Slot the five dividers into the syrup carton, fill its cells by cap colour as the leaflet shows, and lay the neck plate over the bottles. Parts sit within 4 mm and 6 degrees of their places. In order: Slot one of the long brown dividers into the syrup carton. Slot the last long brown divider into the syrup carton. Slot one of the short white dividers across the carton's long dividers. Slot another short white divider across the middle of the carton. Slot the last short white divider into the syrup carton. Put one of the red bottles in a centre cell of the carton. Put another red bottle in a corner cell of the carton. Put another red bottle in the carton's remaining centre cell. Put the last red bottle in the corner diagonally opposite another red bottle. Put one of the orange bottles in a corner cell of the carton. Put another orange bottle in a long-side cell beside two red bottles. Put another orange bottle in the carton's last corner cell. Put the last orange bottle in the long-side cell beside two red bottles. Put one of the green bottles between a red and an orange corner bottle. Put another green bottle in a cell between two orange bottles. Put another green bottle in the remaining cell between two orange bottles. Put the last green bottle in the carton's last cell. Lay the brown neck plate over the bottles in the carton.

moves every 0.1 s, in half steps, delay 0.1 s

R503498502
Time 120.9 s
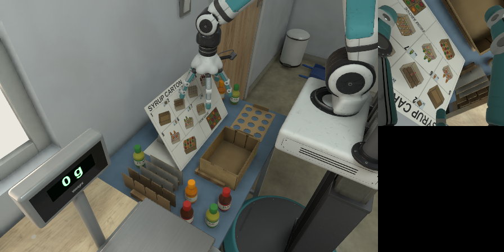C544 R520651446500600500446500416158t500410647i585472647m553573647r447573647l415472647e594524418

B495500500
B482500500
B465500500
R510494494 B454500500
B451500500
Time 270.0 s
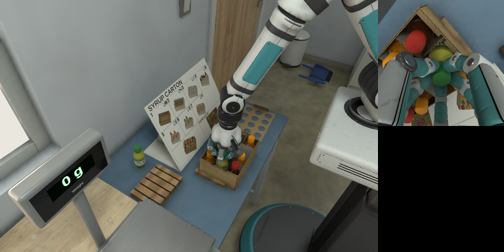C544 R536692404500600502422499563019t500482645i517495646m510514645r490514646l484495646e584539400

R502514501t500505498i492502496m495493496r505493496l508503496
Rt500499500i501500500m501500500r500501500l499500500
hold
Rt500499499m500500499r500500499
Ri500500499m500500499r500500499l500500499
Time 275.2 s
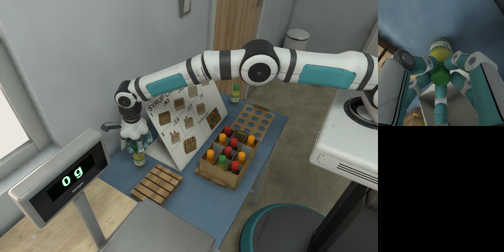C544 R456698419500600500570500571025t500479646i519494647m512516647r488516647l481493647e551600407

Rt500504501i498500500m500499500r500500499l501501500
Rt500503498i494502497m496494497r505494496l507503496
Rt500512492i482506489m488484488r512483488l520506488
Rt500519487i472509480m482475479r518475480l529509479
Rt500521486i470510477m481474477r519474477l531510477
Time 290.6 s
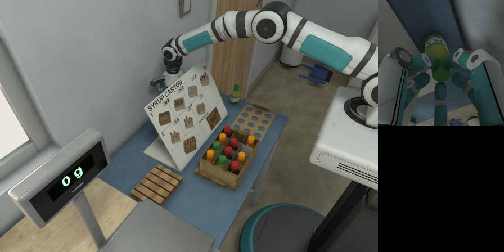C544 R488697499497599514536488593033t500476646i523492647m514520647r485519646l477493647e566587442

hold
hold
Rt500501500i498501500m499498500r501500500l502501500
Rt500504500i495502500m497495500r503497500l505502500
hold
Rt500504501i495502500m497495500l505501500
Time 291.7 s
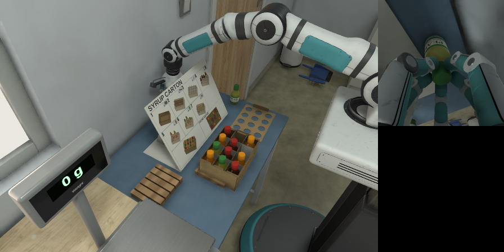C544 R488698499497599514536488593023t500480647i519494647m512516647r489516648l481494647e566588442

Rt500519489i474509483m483477483r514480483l525508484
Rt500517490i476508485m485479484r513482485l523508485
Rm485479485
hold
Rt500516491l523507486
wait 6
R501476498
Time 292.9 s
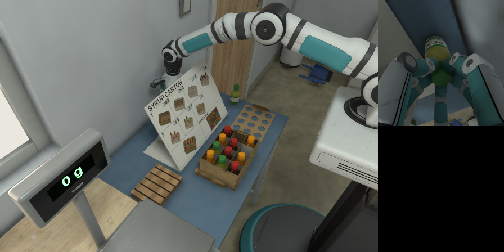C544 R488698499497599514536488593020t500482646i517495646m510515647r489514646l483495646e566588442

R497450498500498500500
R491420495t500517490i476508484m485478483r515481484l524508484
R488402488500498500500
R486388485500498500500t500520489i473509482m483475481r516479482l527508482
R488386481t500522487i470510479m481473478r518476479l530509479
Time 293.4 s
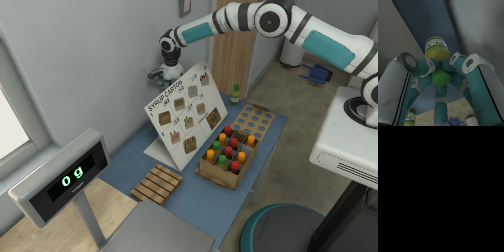C544 R485684498496599515534488593020t500482646i517494647m511514647r490514646l483495646e568580440

R491386479500498500500t500523486i469510477m481472476r518475478l531509478
R496386475
R501386470498498499500
R508388466498498499500
R516392461500498500500
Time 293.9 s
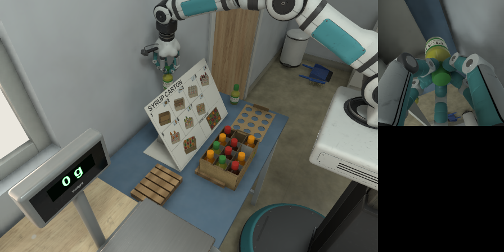C544 R483654491496599514533488594019t500482646i517494646m510514647r490514646l483495646e572565434

R524394454500498500500
R536402447500498500500
R544412440498498499500
R558428432498496499500
R570444427
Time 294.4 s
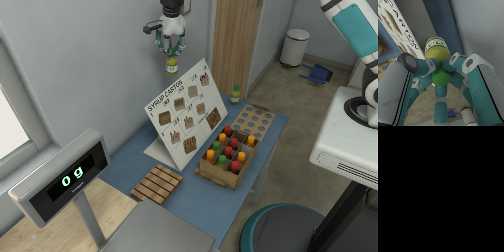C544 R490628478496599514531488594019t500482646i517494646m511514647r490514646l483495646e583546424

R579464423500498500500
R584482424498498499500
R585502425498498499500
R586516427498498499500
R588528429
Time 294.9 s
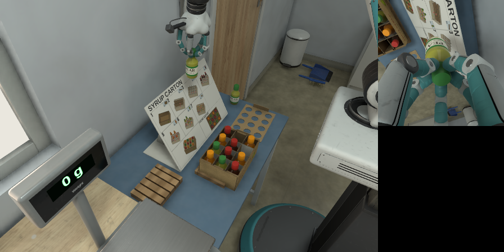C544 R510620458495599514528488595019t500482646i517494646m511514647r490514646l483495646e603529411

R586534432498498499500
R584542435
R583550437500498500500
R579558440
R578562441
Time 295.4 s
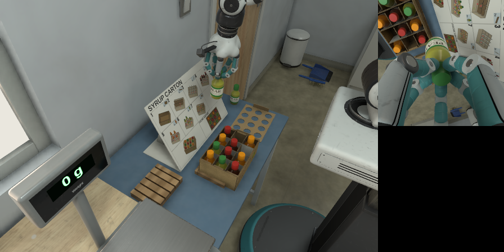C544 R532631440495599514527488596019t500482646i517494646m511514647r490514646l483495646e621522402

R574568444
R571572449498498499500
R565578452
R560584456
R553590461
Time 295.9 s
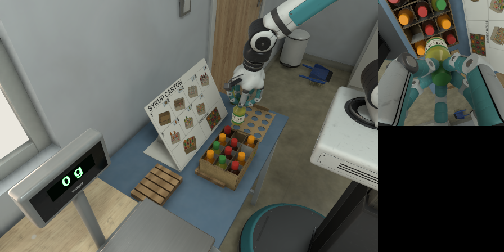C544 R551650426495599514526488596019t500482646i517494646m511514647r490514646l483495646e628521398

R544592468
R528580479
R515560490
R506532497
hold
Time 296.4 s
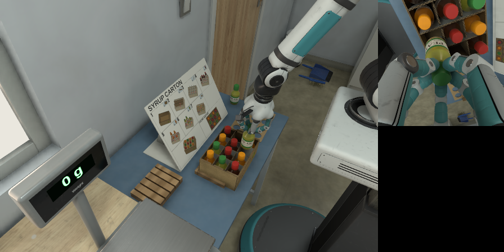C544 R560673418495599514526488596019t500482646i517494646m511514647r490514646l483495646e615523400

R503498502
Rt500523485i469511477m481473477r519475477l530508479
hold
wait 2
R501498503
hold
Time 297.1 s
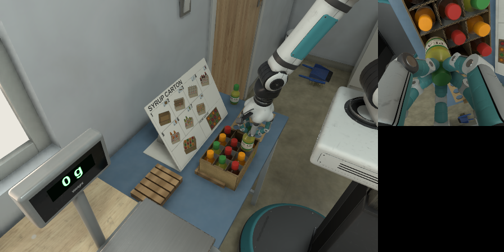C544 R561674418495599514526488596019t500483646i517495646m511514647r490514646l483495646e614524400

hold
hold
R500506500497500501500
R500514500495500501500
R502520501
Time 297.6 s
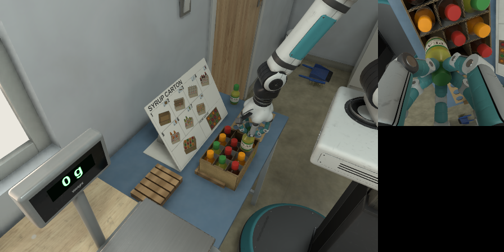C544 R560675418495599512526489596019t500483646i517495646m511514647r490514646l483495646e613524401

R502524501498500499500
R502540501
R503558499
R503566499
R502564501
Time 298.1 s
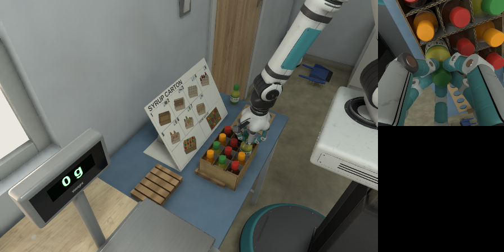C544 R560687418496599511526490596019t500482646i517495646m511514647r490514646l483495646e601529403

R503550502
R504532500t500518490i476509485m485478484r515480484l524506486
R503514499t500506497i491503496m494492496r505493496l509502496
Rt500499500i501500500m500500501r500501500l499500500
R502498501m500501500
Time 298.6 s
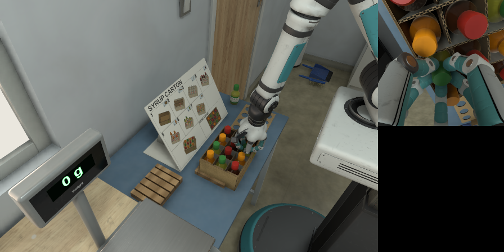C544 R560697418495599511526490596021t500482647i517494647m511515647r489515646l483494647e589536406

Rt500500499m500500499r500500499
Rt500500499i500500499m500500498r500500499l500500499
Rt500497500i502499500m501501499r499502500l498499500
Ri502499499m502502499r499502499l498499499
Rt500498500l498499500
Ri501500500m501501500r499500500
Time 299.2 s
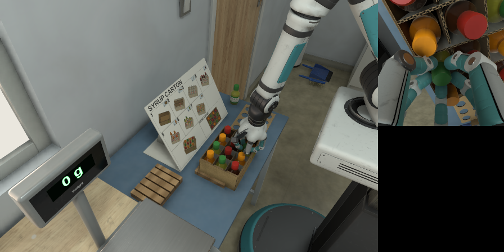C544 R560697418495599511526490596027t500478647i520494647m512517647r488518646l480494646e589536406

Rr500499500
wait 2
R502476501
R503456502
R505458507500496500500
R506470517498490499500t500498500i502499500m501502500r499502501l499499500
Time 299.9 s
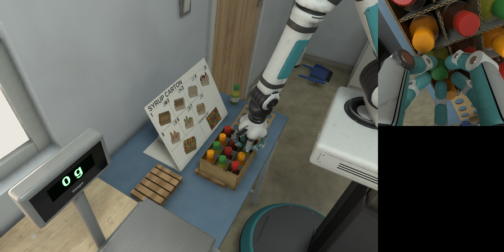C544 R560692419495599511526490596028t500478646i521493647m513518647r487517646l479493646e594533405

R503474546498484496500l498499500
R503472574498480496500m501501500
R505476598498478496500r499501500
R506480610499478497500r499501500
R506488612499478497500
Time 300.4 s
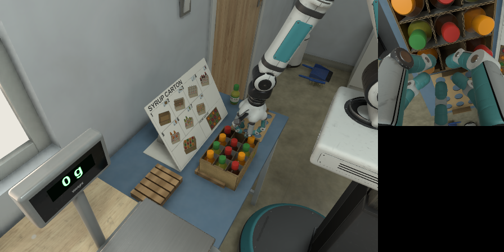C544 R560685433496600508512492599032t500476646i523493647m514520647r486519646l477492646e602530412

R506494612499480497500
R505498614499480497500
R508502613500480496500
R508506613500480496500
R508508613499480497500
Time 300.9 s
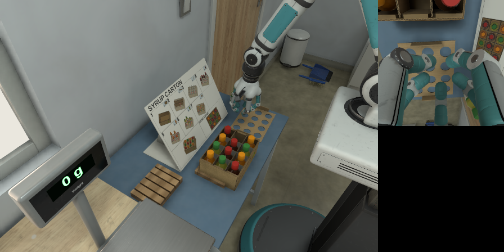C544 R561684463497600506493494600032t500476646i523493647m514520647r486520646l477492646e603534426

R508510613498478499500
R509512612499478497500
R509514612499478497500
R510514610499478497500
R511514608498478499500
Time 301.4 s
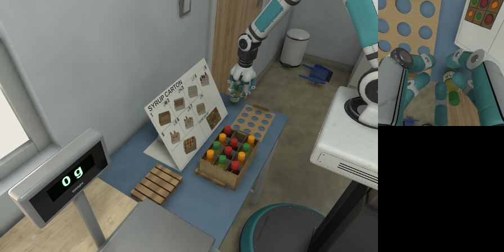C544 R563687493498600503473497596032t500476646i523493647m514520647r486520646l477492646e602543443

R512514607498478499500
R511512588498480499500
R511508564499484497500
R506502534501490498500
R503500511
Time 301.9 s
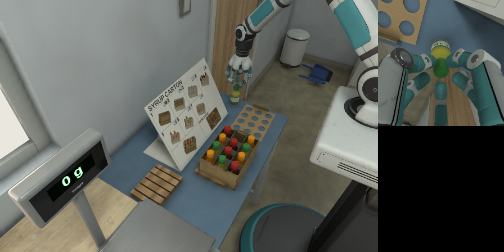C544 R565691518500600500456500590032t500476646i523493647m514520647r486520646l477492646e602556457

hold
hold
hold
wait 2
R500496496
hold
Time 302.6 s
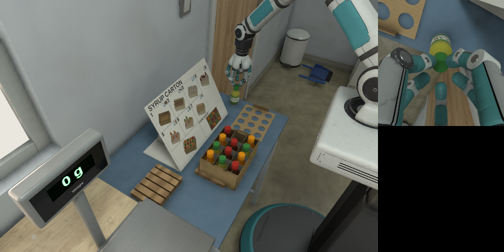C544 R565691520500600500454500589032t500476646i523493647m514520647r486520646l477492646e602557457

hold
hold
R501514498
R503528499
R503532499
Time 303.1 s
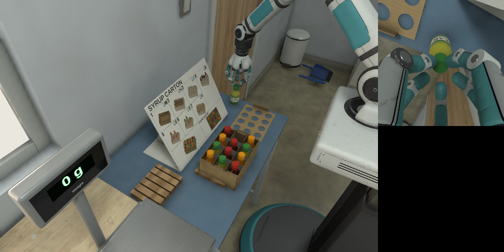C544 R565692519500600500454500589032t500476646i523493647m514520647r486520646l477492646e602557457

R503526499499500502500
R502516497
R501504498500500500500
hold
Rt500501500i498501500m499498500r501499500l501501500
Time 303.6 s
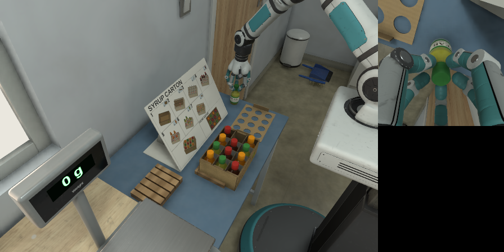C544 R565698519500600500454500589032t500476646i523493647m514520647r486520646l477492646e601561460

Rt500504500i495502500m497496500r503496500l504502500
hold
Rt500504500i495501500m496496500r503496500l505501500
Rt500504500i495501500m496495500r503496500l505501500
Rt500504500i497501500m499499500r500499500l501500500
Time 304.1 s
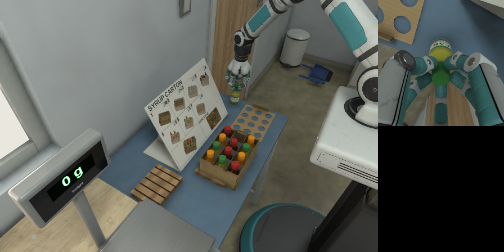C544 R565698519500600500454500589025t500480646i519494647m512516647r488517647l480494647e601561460

Rt500504498i493502496m496494496r504494496l507502496
Rt500512493i481506488m488484488r512484488l519506489
R501500498t500520487i472509479m482475479r518475479l529509480
Rt500521486i470510477m481474477r519474478l530510478
hold
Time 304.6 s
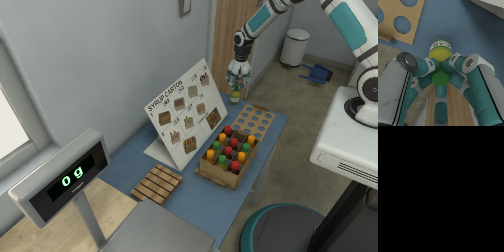C544 R565698519500600500454500589020t500482646i516495646m511514646r489515646l482494646e601561460

Ri471510478
hold
hold
R502486497500498500500
R502474489500494500500
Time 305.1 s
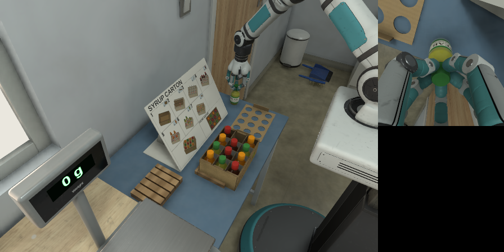C544 R565698519500600500454500589019t500483645i516495646m511514646r489515646l483495646e601561460

R499462462500484500500
R495454432500476500500
R492450410500474500500
R489452399500474500500
R490456394500476500500
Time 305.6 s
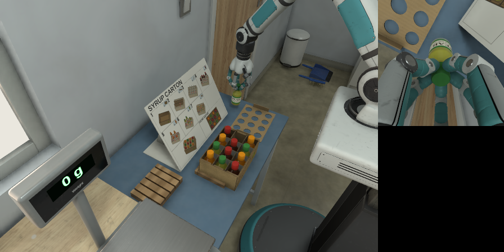C544 R564688504500600500439500579019t500483645i516495646m511514646r489515646l483495646e602550451

R490460394498478499500
R490462394498478499500
R490464394498478499500
R489468392499476502500
R489472392497476501500
